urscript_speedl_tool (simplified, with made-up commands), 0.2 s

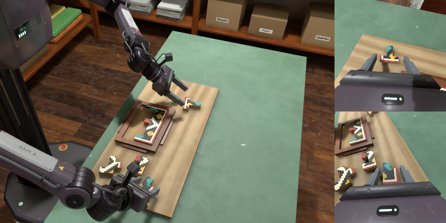R -47 812 520, 44 63 64, 82 0 -57, 55. L 71 783 895, 76 63 -13, -17 0 -99, 77. Base. Camera 1668, 1 70 72, 100 -2 0

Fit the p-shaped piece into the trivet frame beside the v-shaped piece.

right: speedl(in_tool([-0.001, -0.001, -0.002, 0.00, 0.00, 0.00]), a=5)
right: rq_move(168)
left: speedl(in_tool([0.000, 0.000, 0.000, 0.00, 0.00, 0.00]), a=5)
left: rq_move(77)
set_base([0.000, 0.000, 0.00])
